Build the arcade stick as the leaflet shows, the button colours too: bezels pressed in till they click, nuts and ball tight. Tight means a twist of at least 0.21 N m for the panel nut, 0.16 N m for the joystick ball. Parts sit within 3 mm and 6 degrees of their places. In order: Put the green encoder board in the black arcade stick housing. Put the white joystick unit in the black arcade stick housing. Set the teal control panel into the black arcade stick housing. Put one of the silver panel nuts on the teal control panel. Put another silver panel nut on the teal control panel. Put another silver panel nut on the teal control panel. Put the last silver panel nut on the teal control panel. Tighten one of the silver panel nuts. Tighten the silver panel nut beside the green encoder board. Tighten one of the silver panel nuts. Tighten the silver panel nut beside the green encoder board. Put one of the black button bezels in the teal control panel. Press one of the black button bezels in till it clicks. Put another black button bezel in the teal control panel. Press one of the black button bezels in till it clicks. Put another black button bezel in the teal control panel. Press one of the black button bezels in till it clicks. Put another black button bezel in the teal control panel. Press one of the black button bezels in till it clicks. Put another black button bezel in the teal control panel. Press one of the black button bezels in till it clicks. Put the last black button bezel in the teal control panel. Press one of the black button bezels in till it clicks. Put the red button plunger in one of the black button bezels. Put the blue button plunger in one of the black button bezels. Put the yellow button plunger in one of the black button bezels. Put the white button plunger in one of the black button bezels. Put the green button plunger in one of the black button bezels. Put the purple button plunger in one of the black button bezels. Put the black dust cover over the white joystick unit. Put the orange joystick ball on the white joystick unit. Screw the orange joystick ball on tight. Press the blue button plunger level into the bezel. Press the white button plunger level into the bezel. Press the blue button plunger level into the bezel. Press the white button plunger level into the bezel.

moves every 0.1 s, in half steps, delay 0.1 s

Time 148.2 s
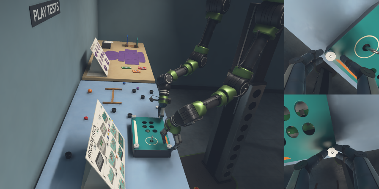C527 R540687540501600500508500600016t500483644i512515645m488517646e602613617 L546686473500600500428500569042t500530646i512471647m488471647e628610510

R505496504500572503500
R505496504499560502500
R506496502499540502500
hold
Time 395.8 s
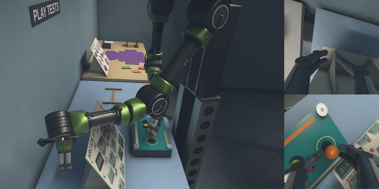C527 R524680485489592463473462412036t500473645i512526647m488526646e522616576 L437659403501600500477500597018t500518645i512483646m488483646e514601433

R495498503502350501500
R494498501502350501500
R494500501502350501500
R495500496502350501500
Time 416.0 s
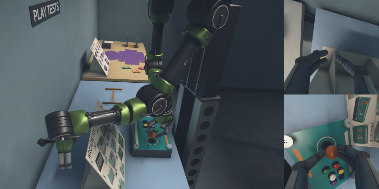C527 R525680484463592511412462527026t500478645i512521646m488521646e523617568 L437659403501600500477500597018t500518645i512483646m488483646e514601433

R497498495498654499500
R497500498498638499500
R497500498497616500500
R498500499499578502500t500508498i500493499m500493498
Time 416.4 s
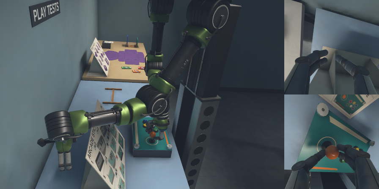C527 R525680483481592533453462580026t500478645i512521646m488521646e523617565 L437659403501600500477500597018t500518645i512483646m488483646e514601433

Rt500506498i500494499m500494498
R502498501t500507498
Rt500508498i500492498m500493498
Rt500507498i500493498m500494498
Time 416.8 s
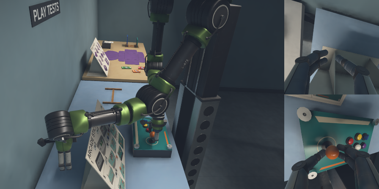C527 R524680483493592537483462591026t500478645i512521647m488521646e523617565 L437659403501600500477500597018t500518645i512483646m488483646e514601433

Ri500494498
R503500502498498499500t500503499i500497499m500497499
R503500502498496499500t500501500i500500501m500500501
R503500502500490500500t500498500i500501500m500502500
R503500502500482500500t500497500i500503500m500503500
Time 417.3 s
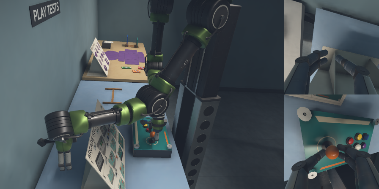C527 R525680483493593537482462591028t500478645i512522647m488522647e523617565 L437659403501600500477500597018t500518645i512483646m488483646e514601433

R503500502500466500500t500496500i500504500m500504500
R505500504500444500500i500503500m500503500
R506498505500414500500i500503500
R507498508500384500500
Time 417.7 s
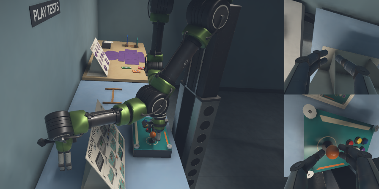C527 R525680483485593535463462585035t500474645i512526647m488526647e523617565 L437659403501600500477500597018t500518645i512483646m488483646e514601433

R508498509500362500500t500499500i500501500
R507500511498350499500
R505500509500346497500
R503500510500344497500
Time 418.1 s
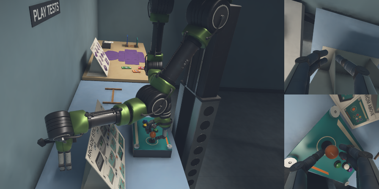C527 R525680484465592515415462536037t500473645i512527647m488526647e522617569 L437659403501600500477500597018t500518645i512483646m488483646e514601433

R501500511501344498500
R500500510500344500500
R498500509500344500500
R498500509500344500500
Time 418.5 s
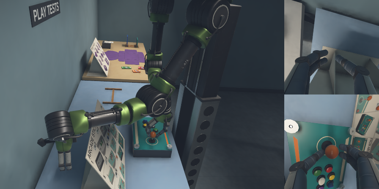C527 R525680485466592482418462457037t500473645i512527647m488526647e522617574 L437659403501600500477500597018t500518645i512483646m488483646e514601433

R497498508501344498500
R495500506503344500500
R493500505502344501500
R493500502502344501500
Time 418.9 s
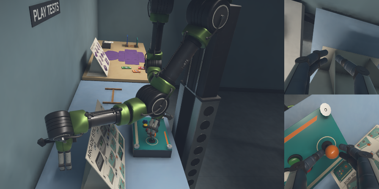C527 R524680485492593463480462410037t500473645i512527647m488526647e522616576 L437659403501600500477500597018t500518645i512483646m488483646e514601433

R494500501502344501500
R496500499502344501500
R497500498500344500500
R497500498500344500500
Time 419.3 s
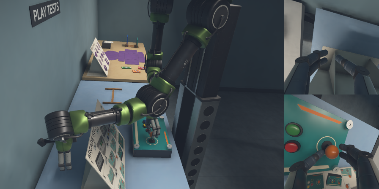C527 R524680485524593470557462427037t500473645i512527647m488526647e523617574 L437659403501600500477500597018t500518645i512483646m488483646e514601433

R497498495499344502500
R499498494499344502500
R499498494499344502500
R502500494499344502500
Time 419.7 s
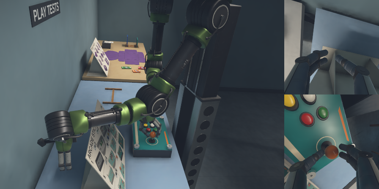C527 R524680484538592499592462497037t500473645i512527647m488526647e523617570 L437659403501600500477500597018t500518645i512483646m488483646e514601433

R505498494499344502500
R505500497499344502500
R505498497499352502500
R507500498497370500500
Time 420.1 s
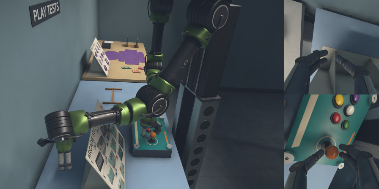C527 R524680483525592529561462570037t500473645i512527647m488526647e523617566 L437659403501600500477500597018t500518645i512483646m488483646e514601433

R506500499497402500500
R503500500498442499500
hold
hold
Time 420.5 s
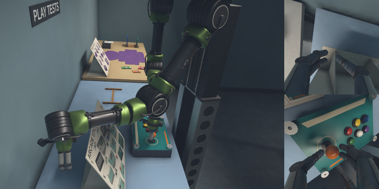C527 R524680483507593537517462591037t500473645i512527647m488526647e523617565 L437659403501600500477500597018t500518645i512483646m488483646e514601433

hold
hold
R502498504499504502500t500504500i500495500m500495500
R502498504499508502500t500505500i500494500
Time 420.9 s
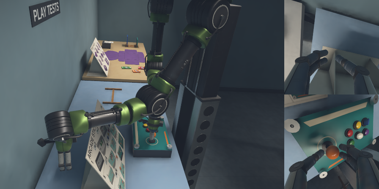C527 R524680483507593537516462591036t500473645i512526647m488526647e523617565 L437659403501600500477500597018t500518645i512483646m488483646e514601433

R502498504500516500500i500494500m500495500
R500500503500524500500t500505500i500494500m500494500
R498500503500544500500t500499500i500499500m500497500
R498500503500568500500t500504499i500496499m500497499
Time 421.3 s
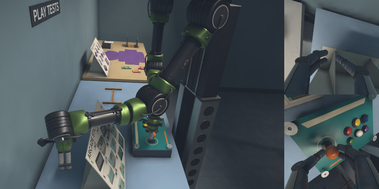C527 R524680483511593536527462589028t500477646i512522648m488522647e523617565 L437659403501600500477500597018t500518645i512483646m488483646e514601433

R496500505500602500500t500508497i500493497m500493497
R497500508500628500500t500512496i500491497m500491497
R495500509500646500500
R497500510500654503500
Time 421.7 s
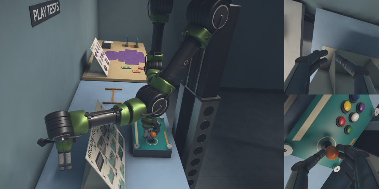C527 R524680484531592522575462555026t500478645i512520647m488521647e523617568 L437659403501600500477500597018t500518645i512483646m488483646e514601433

R498498509500656503500m500491497
R500500510500656503500
R501500511500656500500
R503500510500656500500
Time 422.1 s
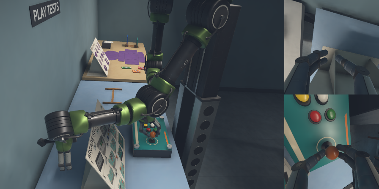C527 R524680484537593490590462477026t500478645i512520647m488521647e523617572 L437659403501600500477500597018t500518645i512483646m488483646e514601433

R505498509500656500500
R507498508502656501500
R508498506503656500500
R508500506501656498500
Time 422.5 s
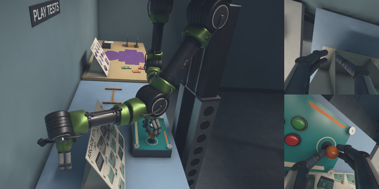C527 R524680485516593466540462417026t500478645i512520647m488521647e523616576 L437659403501600500477500597018t500518645i512483646m488483646e514601433

R508500503501656498500
R509500502500656500500
R510498500501656498500
R508498499501656498500
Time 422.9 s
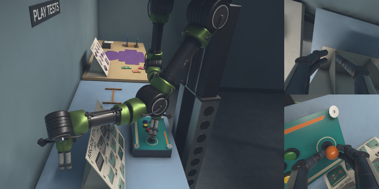C527 R525680485488592464471462412026t500478645i512520647m488521647e522616576 L437659403501600500477500597018t500518645i512483646m488483646e514601433

R507498498501656498500
R507500495500658500500
R507498495500658500500
R505498494498658499500
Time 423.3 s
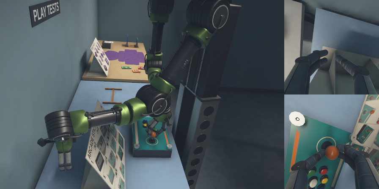C527 R525680484463592491411462476026t500478645i512520647m488521647e522617571 L437659403501600500477500597018t500518645i512483646m488483646e514601433

R502498494498656499500
R499498494498656499500
R498500496498656499500
R498498496497654500500
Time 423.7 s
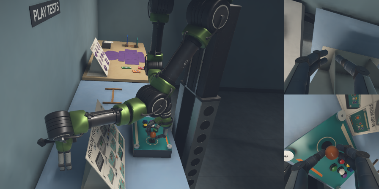C527 R525680484469592523425462554026t500478645i512520647m488521647e523617567 L437659403501600500477500597018t500518645i512483646m488483646e514601433

R497498498497638500500
R497498498499616502500
R498500499500576500500
R500500500499542502500
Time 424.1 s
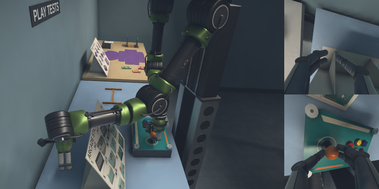C527 R524680483491592537477462590026t500478645i512520647m488521647e523617565 L437659403501600500477500597018t500518645i512483646m488483646e514601433

hold
hold
R503498502500500500500
hold
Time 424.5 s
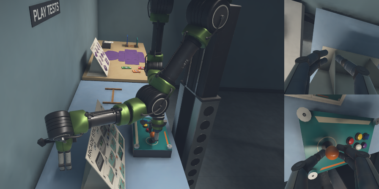C527 R524680483493593537484462591026t500478645i512520647m488521647e523617565 L437659403501600500477500597018t500518645i512483646m488483646e514601433

hold
hold
R502500501500496500500t500505499i500496499m500495499
R502500501500492500500t500499500i500499500m500499500
R502500501500484500500t500498500i500502500m500502500
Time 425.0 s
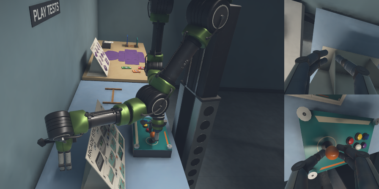C527 R525680483493593537482462591027t500477645i512521647m488521647e523617565 L437659403501600500477500597018t500518645i512483646m488483646e514601433

R503500502500476500500t500497500i500503500m500503500
R505500504500456500500t500497500i500504500m500504500
R506498505498432499500
R506498505498406499500t500499500
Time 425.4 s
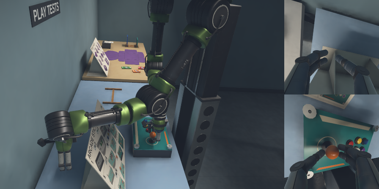C527 R525680483485592535463462585034t500474645i512525647m488525647e523617565 L437659403501600500477500597018t500518645i512483646m488483646e514601433

R507498508498384499500i500502500
R508500509500372500500t500499500
R507500511500366500500
R505500509500364500500
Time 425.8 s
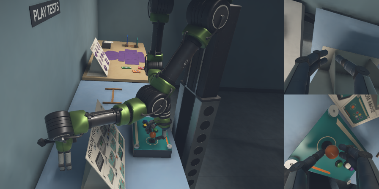C527 R525680484466592518418462543036t500473645i512526647m488526647e523617568 L437659403501600500477500597018t500518645i512483646m488483646e514601433

R504500508500364500500
R503500510501364498500
R500500510501364498500
R498498509501364498500
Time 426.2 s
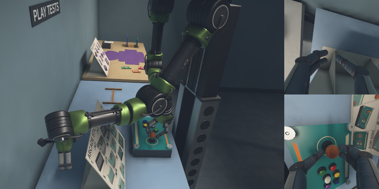C527 R525680484464593489411462474037t500473645i512526647m488526647e522617572 L437659403501600500477500597018t500518645i512483646m488483646e514601433

R498500509500364500500
R497500508500364500500
R495500506500368500500
R495500506503380500500
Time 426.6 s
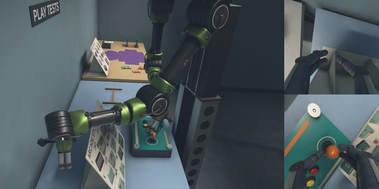C527 R525680485481592467454462420037t500473645i512526647m488526647e522616575 L437659403501600500477500597018t500518645i512483646m488483646e514601433

R496500505503398500500
R500500503502432501500
R502500501500464500500
hold
